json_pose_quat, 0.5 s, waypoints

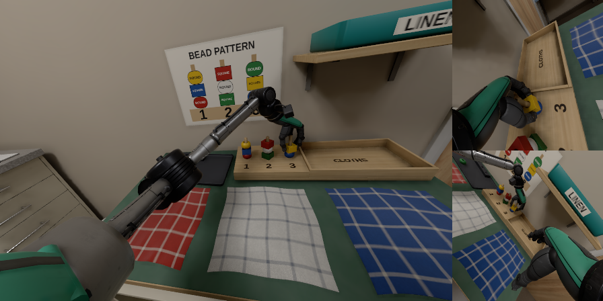R 515 -189 265, 9 0 -100, 74 67 7, 96, tips 15 -12 123, 21 106 124, 4 106 125, -13 107 122, -28 104 102. L 721 128 84, 0 0 -100, -74 67 0, 30, tips 15 -23 125, 24 -67 126, 6 -68 125, -10 -43 56, -22 -42 51. Base. Head 32 17. Camera 200 49 381, 71 50 -50, 51 -85 -14
{"right": {"position": [0.515, -0.189, 0.265], "rotation": [0.041, 0.405, 0.913, 0.020], "gripper": 0.096, "thumb": [0.015, -0.012, 0.123], "index": [0.021, 0.106, 0.124], "middle": [0.004, 0.106, 0.125], "ring": [-0.013, 0.107, 0.122], "little": [-0.028, 0.104, 0.102]}, "left": {"position": [0.721, 0.128, 0.084], "rotation": [0.002, 0.408, -0.913, -0.001], "gripper": 0.030, "thumb": [0.015, -0.023, 0.125], "index": [0.024, -0.067, 0.126], "middle": [0.006, -0.068, 0.125], "ring": [-0.010, -0.043, 0.056], "little": [-0.022, -0.042, 0.051]}, "base": [0.000, 0.000, 0.000], "head": [0.551, 0.299]}

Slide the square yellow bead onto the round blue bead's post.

{"left": {"position": [0.721, 0.127, 0.084], "gripper": 0.033, "thumb": [0.015, -0.020, 0.125], "index": [0.024, -0.068, 0.126], "middle": [0.006, -0.070, 0.125], "little": [-0.021, -0.041, 0.051]}}
